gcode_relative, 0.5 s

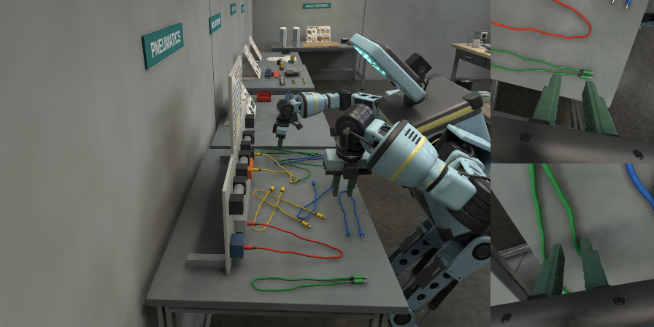R 547 -512 37, 10 -8 -99, 13 99 -7, 20. L 408 416 280, 2 -25 -97, -100 -5 -1, 26. Base. Camera 595 1331 761, 6 -91 -40, -100 -6 -2

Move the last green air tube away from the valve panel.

T1 G91 G1 X-0.1 Y-0.3 Z15.7
